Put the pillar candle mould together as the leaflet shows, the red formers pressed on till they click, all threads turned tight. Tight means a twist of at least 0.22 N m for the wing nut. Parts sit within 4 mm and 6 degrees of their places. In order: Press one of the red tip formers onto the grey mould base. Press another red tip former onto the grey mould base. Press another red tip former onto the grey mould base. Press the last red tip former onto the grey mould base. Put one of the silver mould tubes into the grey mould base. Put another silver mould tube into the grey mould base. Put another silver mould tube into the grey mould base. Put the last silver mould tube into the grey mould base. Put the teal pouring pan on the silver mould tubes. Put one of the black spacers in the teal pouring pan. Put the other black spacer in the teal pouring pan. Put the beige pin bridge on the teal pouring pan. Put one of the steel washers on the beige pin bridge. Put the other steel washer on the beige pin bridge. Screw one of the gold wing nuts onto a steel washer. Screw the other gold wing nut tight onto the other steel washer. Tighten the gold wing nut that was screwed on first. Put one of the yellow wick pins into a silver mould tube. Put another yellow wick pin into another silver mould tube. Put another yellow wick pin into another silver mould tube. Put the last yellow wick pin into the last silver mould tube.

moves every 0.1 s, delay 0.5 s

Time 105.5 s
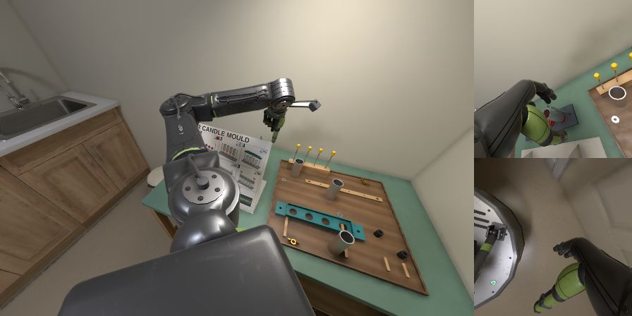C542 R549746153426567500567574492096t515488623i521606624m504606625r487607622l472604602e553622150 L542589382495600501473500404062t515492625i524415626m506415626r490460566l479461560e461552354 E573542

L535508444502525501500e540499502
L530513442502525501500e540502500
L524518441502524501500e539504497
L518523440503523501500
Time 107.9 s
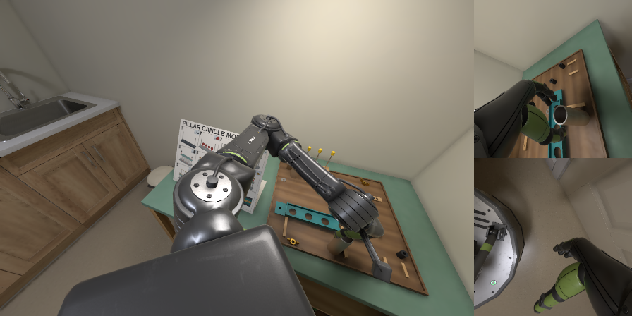C542 R548746154425567500566574492096t515488623i521606624m504606625r487607622l472604602e552622151 L584621297499598520400500494053t515487625i524419626m506421626r490460566l479461560e521566352 E573542

Lt499495500i500506500m500506500
Lt499500500i500506500m500501499
Lt500496499i500502499m500503498
Lt501488498i499504499m500506498r500500498l500500498
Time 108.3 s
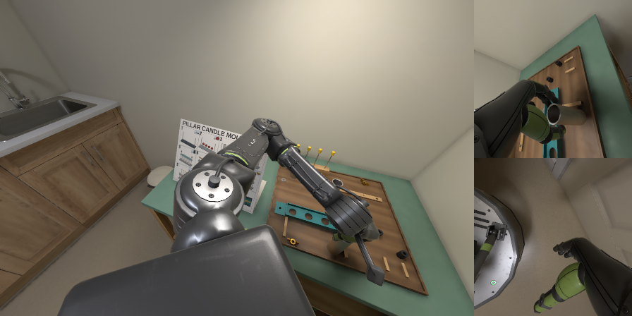C542 R548746154425567500566574492096t515488623i521606624m504606625r487607622l472604602e552622151 L584626297499598521400500494040t515482625i524426626m506429626r490460566l479461560e521568351 E573542

Lt502482496i499506498m500508497r500500497
L499496500t501486497i499505498m500506498r500500497l501500497
L499493500t501486498i499507499m500508498r500500497
L499487500i499507499r500500497l501499497
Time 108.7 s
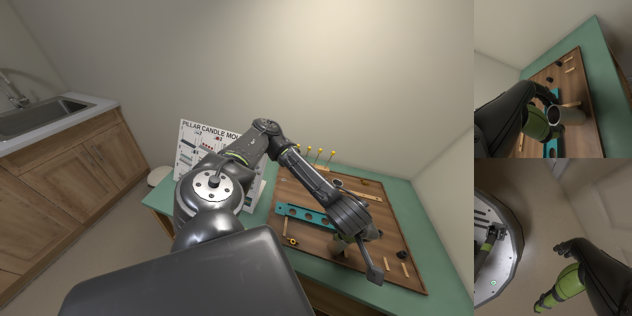C542 R548746154425567500566574492096t515488623i521606624m504606625r487607622l472604602e552622151 L584626297499598521400500494036t515482625i524431626m506432626r490460566l479461560e521568351 E573542

L499482500r500500497
L499483500t501484497i499508498r500500497l500500498
Lt501482496m499509497r500500497l500500498
Lt501481496i499509498l500500498
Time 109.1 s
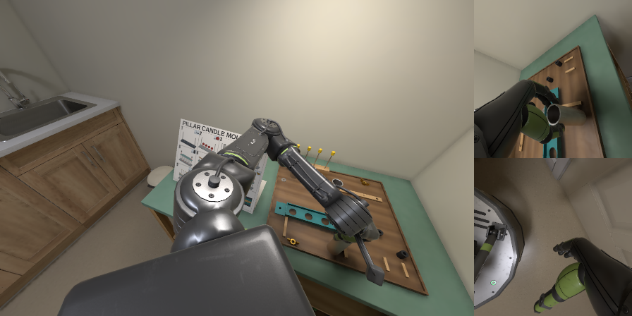C542 R548746154425567500566574492096t515488623i521606624m504606625r487607622l472604602e552622151 L584625297499598521400500494034t515480624i524431625m506432625r490460563l479461557e521568351 E573542

Lr500499498l500499498
hold
Ll500499499
Lr499499499l500499499
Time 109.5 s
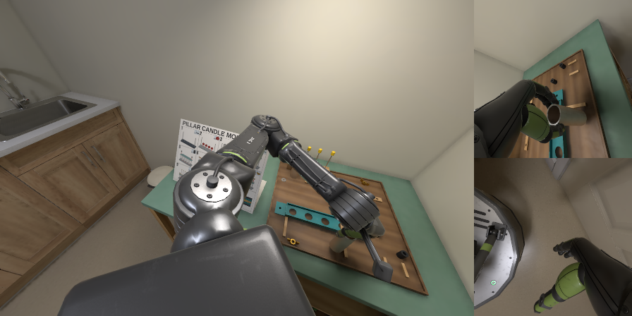C542 R548746154425567500566574492096t515488623i521606624m504606625r487607622l472604602e552622151 L584619297499598521400500494033t515480625i524431626m507433626r490460560l479460554e521566352 E573542

L498499500
hold
Lr500498499
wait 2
L498485509e492488505
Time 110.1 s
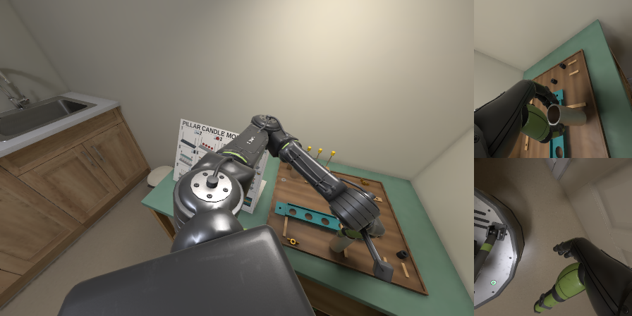C542 R548746154425567500566574492096t515488623i521606624m504606625r487607622l472604602e552622151 L584619297499598521400500494033t515480625i524431626m506433626r490458557l478458551e521566352 E573542

L497470518e483480510
L496461529e472477512
L494459536
L494456542
L494457544500501501500
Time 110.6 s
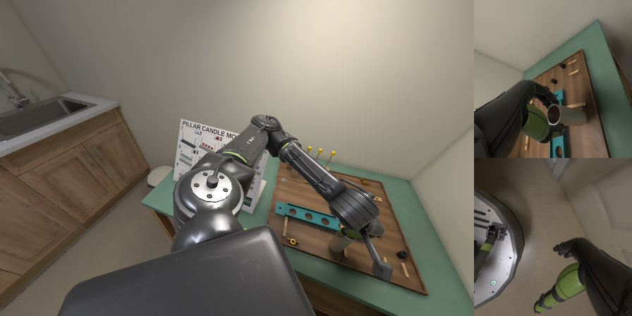C542 R548746154425567500566574492096t515488623i521606624m504606625r487607622l472604602e552622151 L583619297499598521400500494033t515480625i524431626m506433626r490457556l478458551e521566352 E573542

L491459546
L487461547
L481466549
L475472549
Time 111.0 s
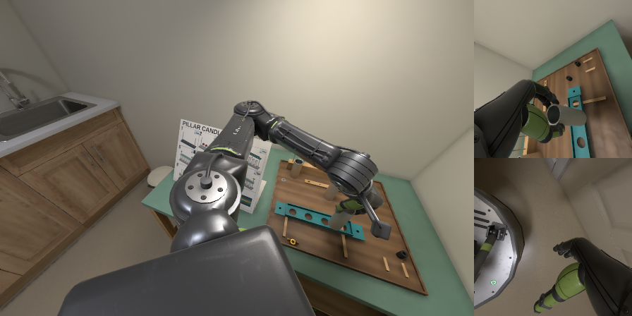C542 R548747153425567500566574492096t515488623i521606624m504606625r487607622l472604602e552622151 L582603311499598521400500494033t515480625i524431626m506433626r490457556l478458551e509557357 E573542

L469478549
L465483548501499500500
L461489547501495500500
L459494545500490500500
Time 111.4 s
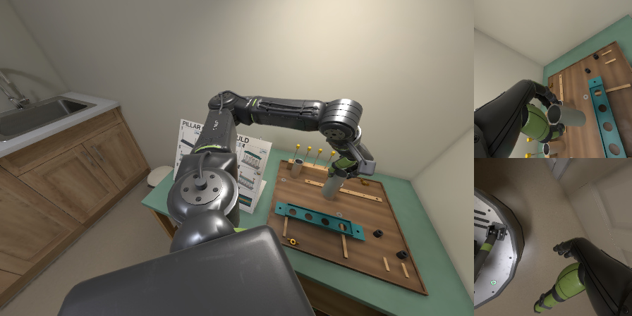C542 R548747153425567500566574492096t515488623i521606624m504606625r487607622l472604602e552622151 L578586331499598520400500495033t515480625i524431626m506433626r490457556l478458551e492552359 E573542

L458497543500483500500e465505489
L459498542501477500500e471506489
L462499539501474500500e477505490
L463499538501472501500e482503490
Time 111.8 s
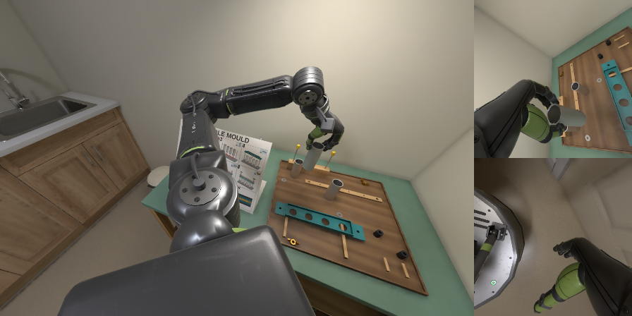C542 R548746153426567500566574492096t515488623i521606624m504606625r487607622l472604602e552622151 L565578352499598521400500493033t515480625i524431626m506433626r490457556l478458551e473551358 E573542

L465499536501472501500e486502492
L467498535501473500500e489501494
L468498534501473500500e492500496
L468499533501473500500e495500497
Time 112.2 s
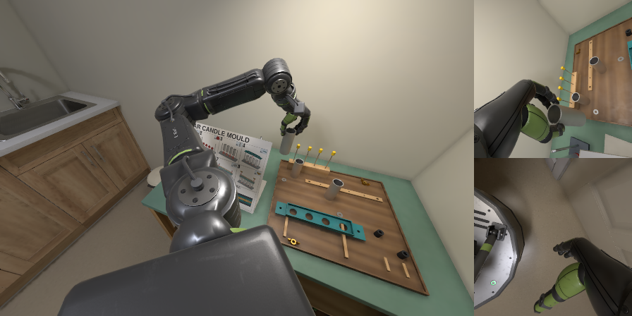C542 R549746153426567500567574492096t515488623i521606624m504606625r487607622l472604602e553622150 L547576371494598520406501466033t515480625i524431626m506433626r490457556l478458551e457553352 E573542

L468500533501473500500
L468501534501473500500t502481496i498510497m501508497
L468505533501473500500
L469510533500473500500
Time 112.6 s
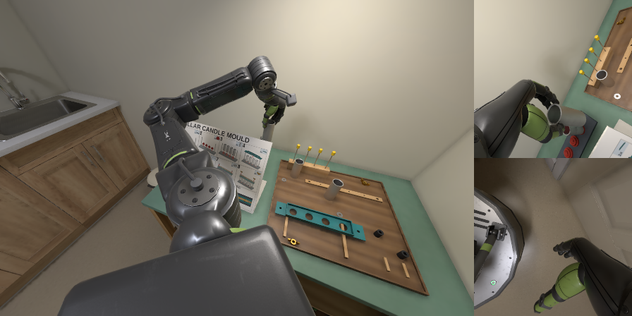C542 R549746153426567500567574492096t515488623i521606624m504606625r487607622l472604602e553622150 L532577387486598516427501432033t515480625i524431626m506433626r490457556l478458551e450554349 E573542

L472520530500474500500
L476530526500474500500
L484541518500474501500
L493549509500475501500
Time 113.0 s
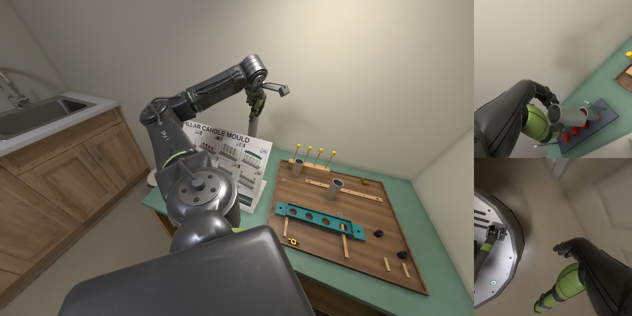C542 R549746153426567500567574492096t515488623i521606624m504606625r487607622l472604602e553622150 L517577402481598510460502409033t515480625i524431626m506433626r490457556l478458551e449554348 E573542

L499548503500478500500
L501542500500483500500
L501533499500490500500
L501525498
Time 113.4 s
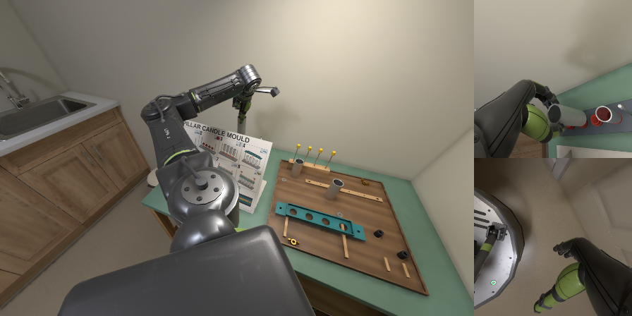C542 R549746153426567500567574492096t515488623i521606624m504606625r487607622l472604602e553622150 L505588414479598501498501400033t516480625i524431625m507433626r490457556l478458551e450552348 E573542

L500513498
hold
hold
hold
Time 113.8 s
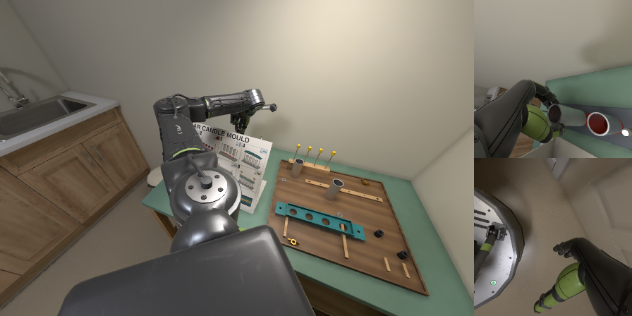C542 R549746153426567500567574492096t515488623i521606624m504606625r487607622l472604602e553622150 L504608416479598495527500404033t516480625i524431625m507433626r490457556l478458551e455552351 E573542

hold
hold
L502498499
hold
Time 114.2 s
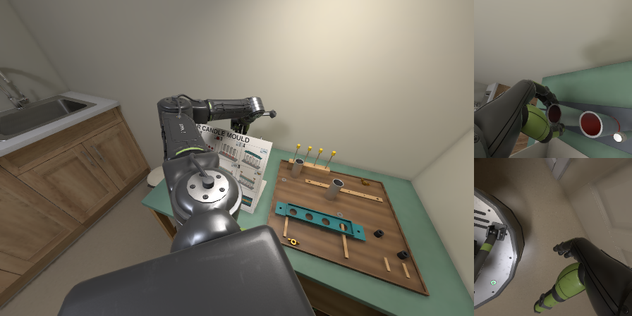C542 R549746153426567500567574492096t515488623i521606624m504606625r487607622l472604602e553622150 L504614415479598494528500404033t516480625i524431625m507433626r490457556l478458551e457552352 E573542

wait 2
L498503498501500499500
L496508497e495502499
L497510497e497503500
L500507499
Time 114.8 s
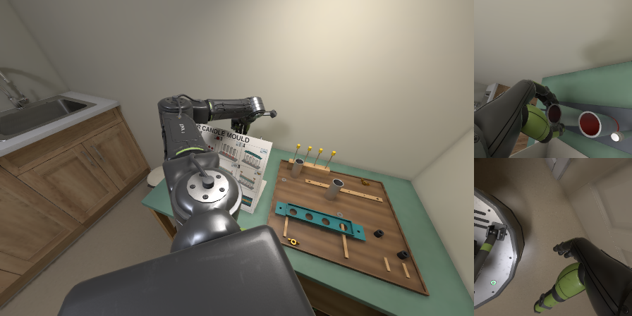C542 R549746153426567500567574492096t515488623i521606624m504606625r487607622l472604602e553622150 L504613415479598494528500404033t516480625i524431625m507433626r490457556l478458551e457552352 E573542

L501506499
L500506499
L500505499
L500504499
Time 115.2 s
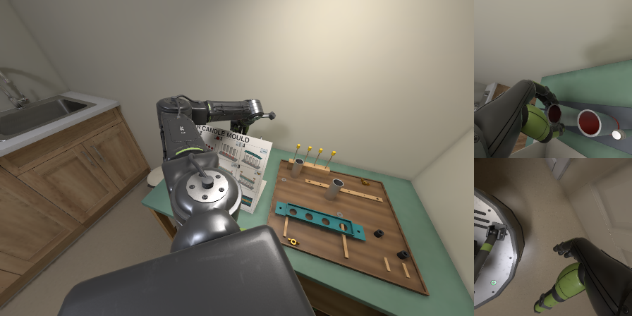C542 R549746153426567500567574492096t515488623i521606624m504606625r487607622l472604602e553622150 L503616415480598495528501404033t516480625i524431625m507433626r490457556l478458551e456552352 E573542

hold
hold
hold
L500499499t500490498i499505499m500504499
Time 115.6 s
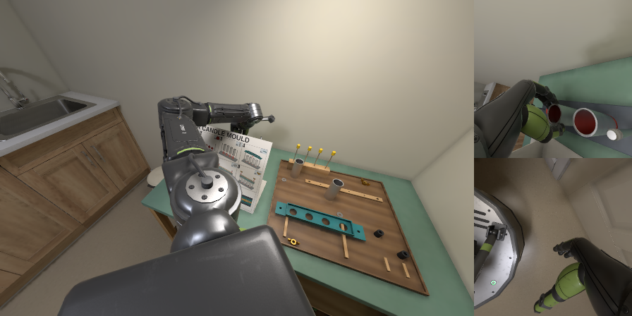C542 R549746153426567500567574492096t515488623i521606624m504606625r487607622l472604602e553622150 L503619415480598495528501404033t516480625i524431625m507433626r490457556l478458551e457553352 E573542

Lt499500500i500501500m500501500
Lt500502500i500498500m500498500
Lt500504500i500496500m500496500
Lt500509500i500489500m500486500r500501502l500501501
Lt500513499i500485499m500482499r500500504l500501503
Lt500507500i500489500m500487499r500501504l500501503
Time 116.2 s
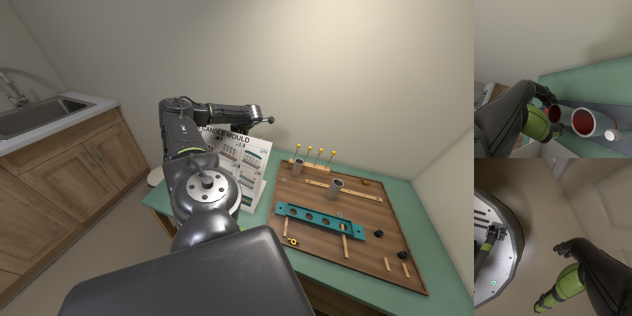C542 R549746153426567500567574492096t515488623i521606624m504606625r487607622l472604602e553622150 L503621415480598495528501404034t516481625i524431625m507433626r490457556l478458551e457553352 E573542

Lt500502500r500503504l501502505
Lr500503504l500500503
Lr500501505l500500503
Lt500499500l500500502
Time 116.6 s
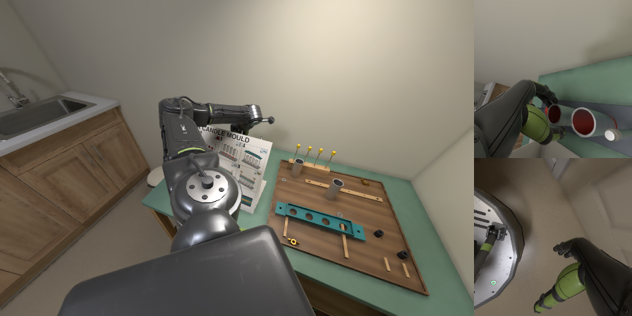C542 R549746153426567500567574492096t515488623i521606624m504606625r487607622l472604602e553622150 L503621415480598495528501404050t515488625i524423626m507423626r490457557l478459552e457553352 E573542

Lr500500502
L500490499r500500501l501500501
L501476499500501500500l501500501
L505461496500503500500
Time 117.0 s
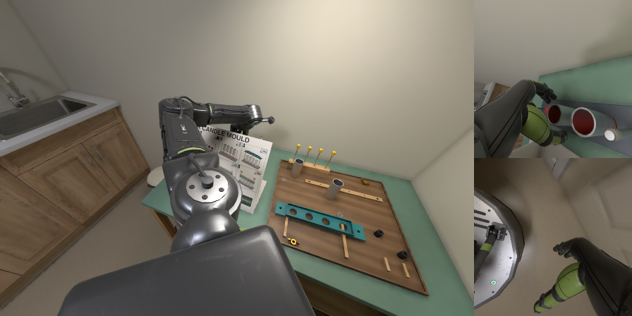C542 R549746153426567500567574492096t515488623i521606624m504606625r487607622l472604602e553622150 L503621415480598495528501404063t515492625i524415626m507414625r490460563l478460557e457553352 E573542

L513450490500505500500l500501501
L524449482500507500500
L537457473500509500500
L547471467500510500500
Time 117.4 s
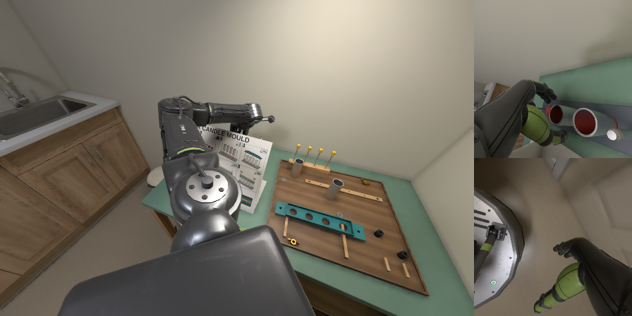C542 R549746153426567500567574492096t515488623i521606624m504606625r487607622l472604602e553622150 L503618415480598495528501404062t515492625i524415626m507414625r490460566l479460558e457553352 E573542

L552485465500511501500
L553494465500511501500
L553498464500511500500
L552499464499511500500
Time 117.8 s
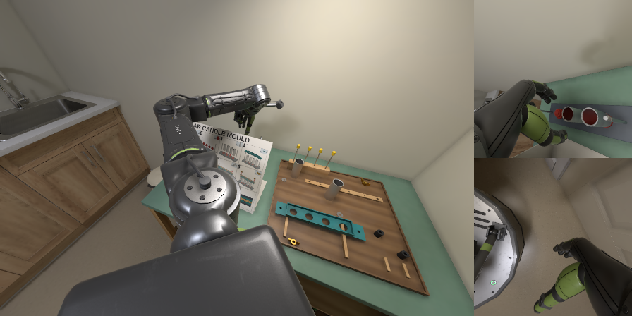C542 R549746153426567500567574492096t515488623i521606624m504606625r487607622l472604602e554622150 L511599410480598497520501402062t515492625i524415626m507414625r490460566l479461560e456552352 E573542

L552499463499512500500e539499507
L553500463500512500500e542498505
Re500500499 L553501464500512500500e544497503
L552504465500512500500
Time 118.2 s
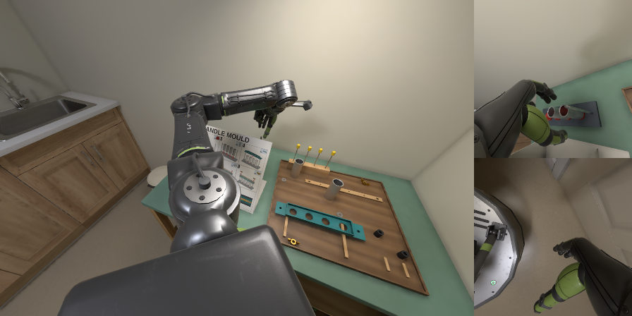C542 R548746153426567500566574492096t515488623i521606624m504606625r487607622l472604602e553622150 L533593396480598501504501400062t515492625i524415626m507414625r490460566l479461560e466553356 E573542

L551506465500511500500
L551512464499511500500
L550518465499511499500
L547522467500510499500
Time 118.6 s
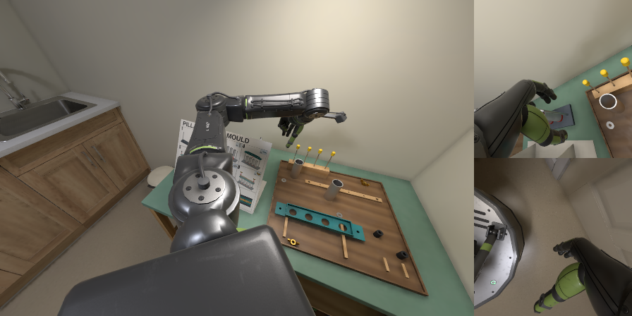C542 R548747153425567500566574492096t515488623i521606624m504606625r487607622l472604602e552623151 L556594380480598504486501401062t515492625i524415626m507414625r490460566l479461560e483553359 E573542

L543525469500509500500e539507488
L538525473500507500500
L532524478500506499500
L523523483500505499500
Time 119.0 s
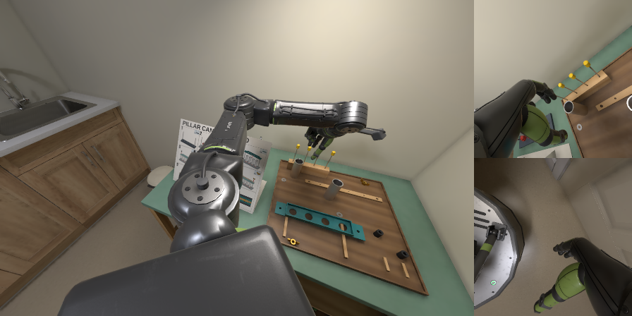C542 R548746153426567500566574492096t515488623i521606624m504606625r487607622l472604602e552622150 L578598366480598506470500405062t515492625i524415626m507414625r490460566l479461560e503553358 E573542

L515522489
L508516493500501499500
L503507497
hold
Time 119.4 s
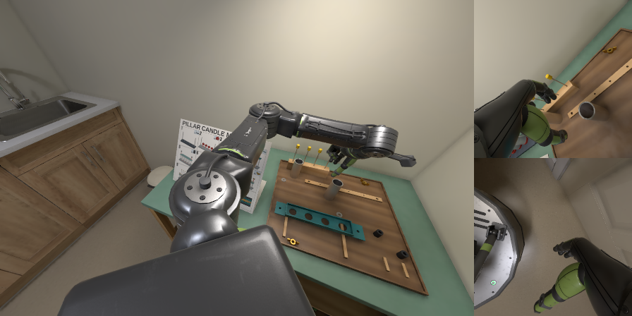C542 R548746154425567500566574492096t515488623i521606624m504606625r487607622l472604602e552622150 L596609354480598509459500409062t515492625i524415626m507414625r490460566l479461560e520557353 E573542

hold
hold
hold
hold
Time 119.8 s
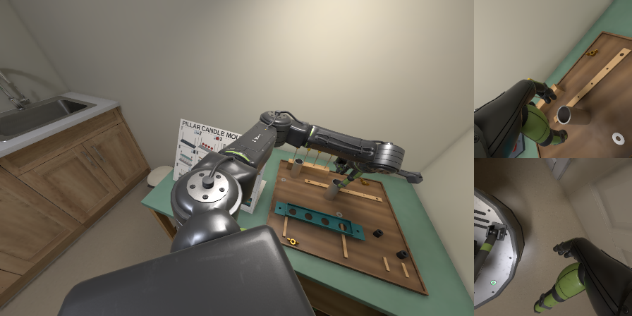C542 R548746153425567500566574492096t515488623i521606624m504606625r487607622l472604602e552622150 L602617349481598510455500411062t515492625i524415626m507414625r490460566l479461560e527561349 E573542

L498499500
hold
L498499500
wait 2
L499506500t500495500i499505500m500505500
L500512500
L500515500500500501500i500504500m500505500
